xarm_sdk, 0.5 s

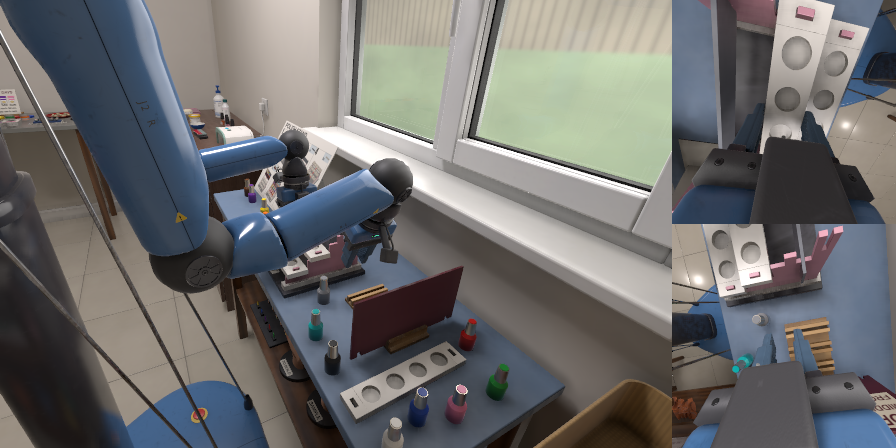R 449 -87 133, 0 41 -91, 100 0 0, 28. L 416 138 92, 0 -14 -99, -100 0 0, 54. Base. Camera 112 -607 535, 43 78 -46, 88 -47 3
right.set_servo_cartesian([448.8, -87.1, 133.2, 179.9, -24.0, 90.2])
right.set_gripper_position(253)
left.set_servo_cartesian([416.1, 137.6, 92.1, -180.0, -8.0, -89.9])
left.set_gripper_position(490)
base.move(0.0, 0.0, 0.0)

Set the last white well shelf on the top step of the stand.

right.set_servo_cartesian([449.9, -93.4, 136.8, 179.2, -24.0, 88.0])
right.set_gripper_position(579)
left.set_servo_cartesian([415.7, 138.3, 106.5, -179.9, -8.0, -89.9])
left.set_gripper_position(577)
base.move(0.1, -0.1, 0.0)
